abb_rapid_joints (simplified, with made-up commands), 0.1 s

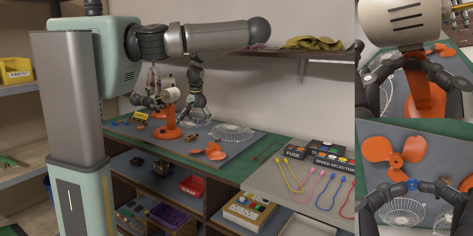R joints 104 63 -122 140 -71 -16 73, 350 -278 949, 8 0 -100, 0 100 0, 12, tips 0 -18 129, 23 91 138, 0 12 130, -23 91 138. L joints 54 28 -81 59 -32 66 105, 549 -8 959, -19 -98 2, -95 18 -26, 19, tips 0 18 143, 23 -77 145, 0 -19 146, -23 -77 145. Torso joints 808. Base. Camera -755 -717 1369, 85 42 -31, 43 -90 -2
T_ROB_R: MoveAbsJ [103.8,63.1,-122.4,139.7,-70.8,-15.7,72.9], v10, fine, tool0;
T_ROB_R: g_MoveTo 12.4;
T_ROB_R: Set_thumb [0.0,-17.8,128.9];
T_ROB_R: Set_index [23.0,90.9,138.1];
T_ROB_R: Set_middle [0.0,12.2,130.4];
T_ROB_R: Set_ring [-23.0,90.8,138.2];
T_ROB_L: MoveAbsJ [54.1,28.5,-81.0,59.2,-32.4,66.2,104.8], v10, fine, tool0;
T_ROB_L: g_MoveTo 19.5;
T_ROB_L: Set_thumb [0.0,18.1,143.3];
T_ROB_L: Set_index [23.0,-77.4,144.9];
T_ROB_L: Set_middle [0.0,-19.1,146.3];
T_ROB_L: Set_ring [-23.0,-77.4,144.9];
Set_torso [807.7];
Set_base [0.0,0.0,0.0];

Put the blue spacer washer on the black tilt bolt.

T_ROB_R: MoveAbsJ [103.8,63.2,-122.4,139.7,-70.8,-15.7,72.8], v10, fine, tool0;
T_ROB_R: g_MoveTo 0.0;
T_ROB_R: Set_thumb [0.0,-15.4,127.6];
T_ROB_R: Set_index [23.0,90.8,138.2];
T_ROB_R: Set_middle [0.0,9.5,128.8];
T_ROB_R: Set_ring [-23.0,90.8,138.3];
T_ROB_L: MoveAbsJ [54.2,28.3,-81.1,58.9,-32.4,66.3,104.8], v20, fine, tool0;
T_ROB_L: g_MoveTo 24.0;
T_ROB_L: Set_thumb [0.0,20.8,143.3];
T_ROB_L: Set_index [23.0,-79.2,144.0];
T_ROB_L: Set_middle [0.0,-21.0,146.3];
T_ROB_L: Set_ring [-23.0,-79.2,144.0];
Set_base [0.0,-0.1,0.0];
